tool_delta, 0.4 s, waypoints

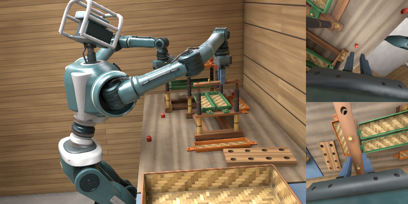R 288 391 1419, 0 100 0, -4 0 100, 29. L 30 449 1712, 0 100 0, -90 0 -43, 18. Base. Camera 1478, -2 31 95, 100 8 0

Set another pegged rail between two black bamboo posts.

R500500519500501501472 L500500500 B500500500
